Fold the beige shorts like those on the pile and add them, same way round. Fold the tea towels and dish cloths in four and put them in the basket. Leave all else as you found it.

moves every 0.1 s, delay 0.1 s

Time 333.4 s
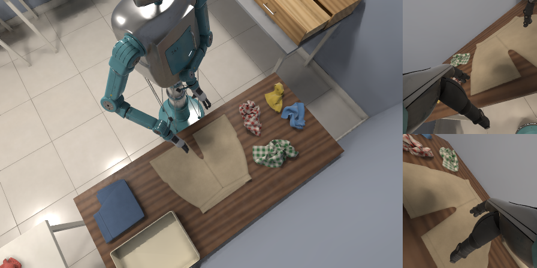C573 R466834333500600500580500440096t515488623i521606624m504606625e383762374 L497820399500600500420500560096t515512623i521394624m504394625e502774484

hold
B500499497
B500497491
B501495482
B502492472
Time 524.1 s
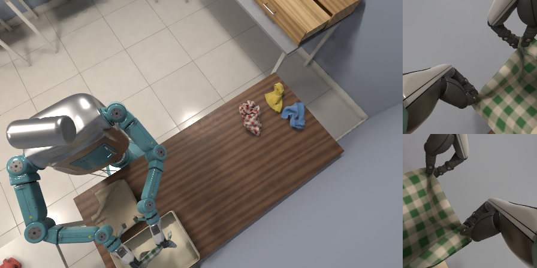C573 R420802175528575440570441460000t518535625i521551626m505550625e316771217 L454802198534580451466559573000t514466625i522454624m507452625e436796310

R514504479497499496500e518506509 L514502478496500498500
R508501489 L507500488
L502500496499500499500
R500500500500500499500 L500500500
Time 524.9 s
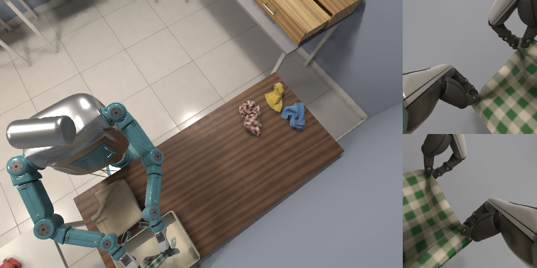C573 R427803165533571438566436462000t518535625i521551626m505550625e324773221 L461803188536576446469564570000t514466625i522454624m507452625e433792304

R501511500e500535507 L500510500e491519498
R500520500e501554511 L500520499e486532496
R500525499e503559513 L500525499e484537495
R500524499e505556514 L500525500500500500500e485536495
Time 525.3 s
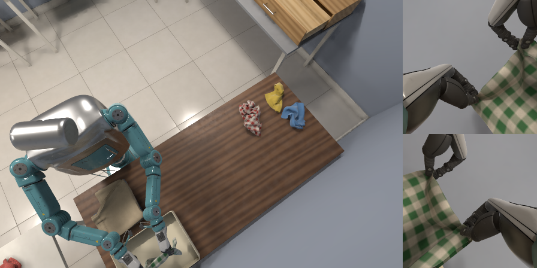C573 R427809165533572438567436461000t518535625i521551626m505550625e324785224 L461809188536576446469564570000t514466625i522454624m507452625e430799303

R500519500e507550514 L500519501e487533495
R499511500e508540514 L500511501e488526495
R499503500e507524513 L500503500e490513496
Re505509508 Le494503498
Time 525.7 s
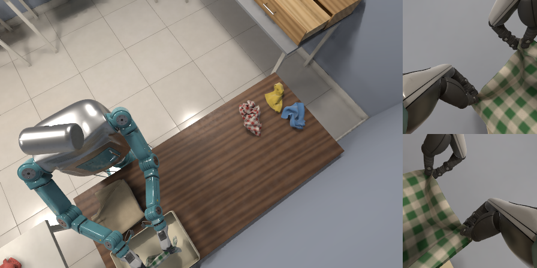C573 R427816165533571438566436462000t518535625i521551626m505550625e327806229 L461816188535576446469564570000t514466625i522454624m507452625e424813301

hold
hold
hold
R500500500 L500500500
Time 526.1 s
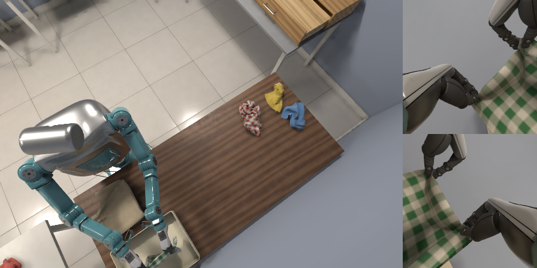C573 R427816165533571438566436462000t518535625i521551626m505550625e328809231 L461816188536576446469564570000t514466625i522454624m507452625e423813300

hold
hold
L500500500
hold
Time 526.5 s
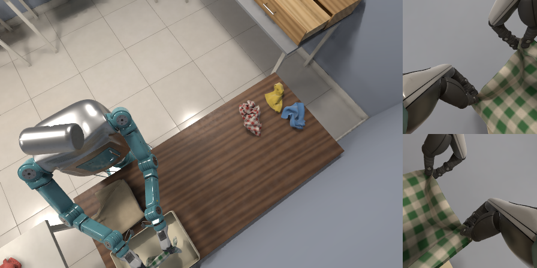C573 R427816165533571438566436462000t518535625i521551626m505550625e328809231 L461816188536576446469564570000t514466625i522454624m507452625e423813300

hold
hold
hold
hold
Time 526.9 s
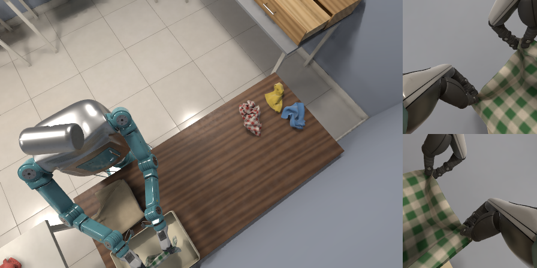C573 R427815165533571438566436462000t518535625i521551626m505550625e328809231 L461816188536576446469564570000t514466625i522454624m507452625e423813300

hold
hold
hold
hold
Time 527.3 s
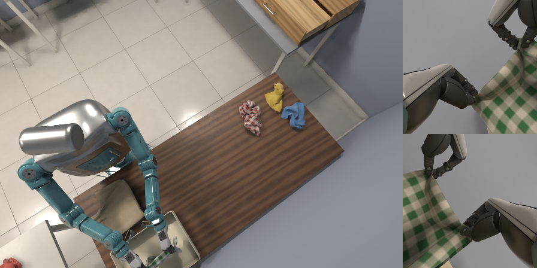C573 R427815165533571438566436462000t518535625i521551626m505550625e328809231 L461816188536576446469564570000t514466625i522454624m507452625e423813300

Re495493492
Re492486485
Re491483484
Re493482485
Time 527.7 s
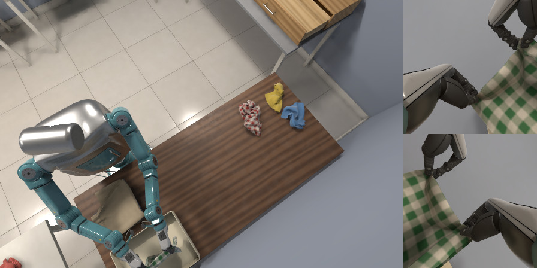C573 R427815165533571438566436462000t518535625i521551626m505550625e326806228 L461816188536576446469564570000t514466625i522454624m507452625e423813300

Re494481486
Re495480486
Re496479487
R500500499e498479489
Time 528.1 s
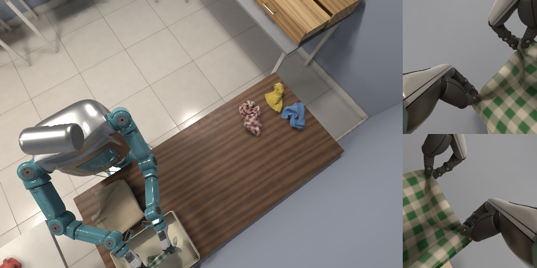C573 R427816165533571438566436462000t518535625i521551626m505550625e324798222 L461816188536576446469564570000t514466625i522454624m507452625e423813300

R505500492e507484496 L505500492499500500500e506491495
R512501482499500499500e519491505 L512501482498500499500e511479489
R517504475498500497500e530495513 L518505475497500498500e510470483
R518506473498500496500 L519507474496500498500e504464478
